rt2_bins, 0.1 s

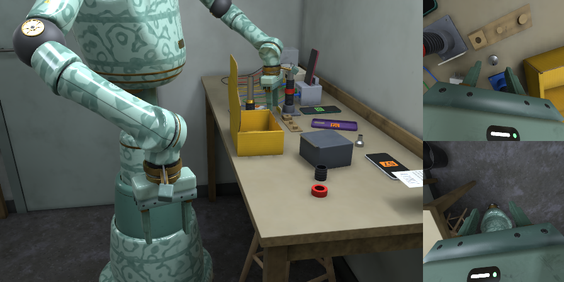R 245 -559 894, 0 -2 -100, -84 -55 1, 66. L 416 277 889, 7 -2 -100, -32 -95 0, 52. Base. Camera 453 -1152 1346, -18 90 -39, 98 18 -3

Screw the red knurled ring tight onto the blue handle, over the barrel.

0 128 128 128 128 128 128 102 128 128 120 128 128 128 135 128 128 128
